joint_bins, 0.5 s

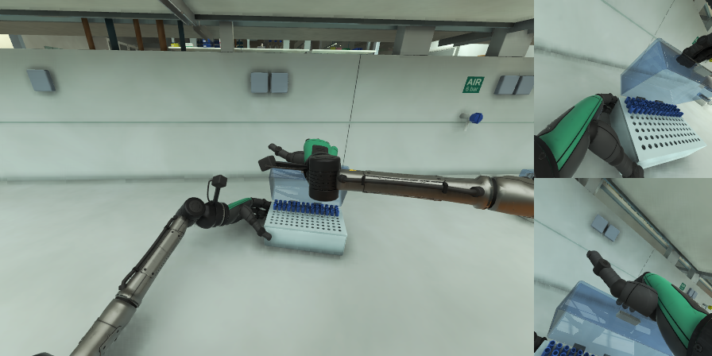R joints 115 39 -104 99 17 -69 101, 705 -142 188, 71 -7 -70, 67 -23 70, 0, tips 110 56 57, 20 56 125, 4 57 125, -12 58 122, -27 71 109. L joints 59 6 -24 62 71 -55 21, 675 -48 38, -16 -87 -47, -98 19 0, 96, tips 15 19 119, 21 -115 119, 4 -113 121, -13 -110 120, -28 -106 101. Torso joints 210. Camera 171 -5 393, 91 -5 -40, -5 -100 1

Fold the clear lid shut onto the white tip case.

117 138 114 186 85 77 159 1 129 128 127 128 128 128 128 128 128 128 128 128 128 128 128 128 128 128 128 128 128 127 255 128 128 128 128 128 128 128 128 128 128 128 128 128 128 128 129
